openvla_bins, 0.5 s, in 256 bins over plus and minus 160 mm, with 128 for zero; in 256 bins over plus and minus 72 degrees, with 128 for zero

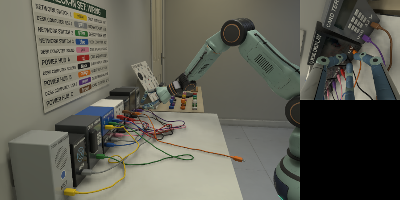R -28 23 1267, -85 46 25, 49 87 9, 22, tips 0 -18 146, 17 9 146, -17 9 146. Base. Camera 381, -1 -98 -22

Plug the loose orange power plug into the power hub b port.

160 100 113 103 169 138 45 128 128 128 128 128 128 128 128 128 128 128 128
